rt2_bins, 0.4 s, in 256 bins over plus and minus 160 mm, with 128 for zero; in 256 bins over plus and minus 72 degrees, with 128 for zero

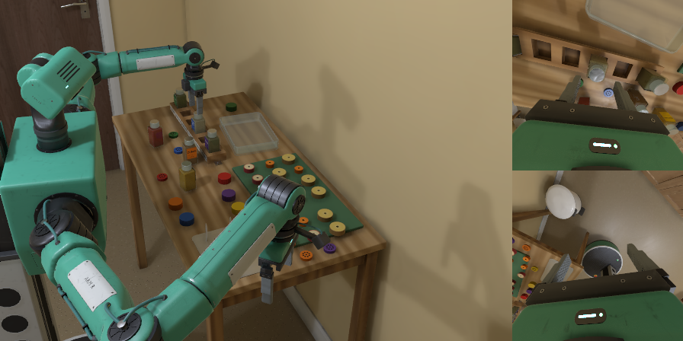R 502 -401 285, 0 0 -100, -56 -83 0, 110. L 461 684 134, 0 0 -100, 27 -96 0, 64. Base. Camera 263 -1279 1154, 18 81 -55, 98 -21 1

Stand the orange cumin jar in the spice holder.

0 127 128 128 128 128 128 0 77 75 137 128 128 200 108 128 128 128
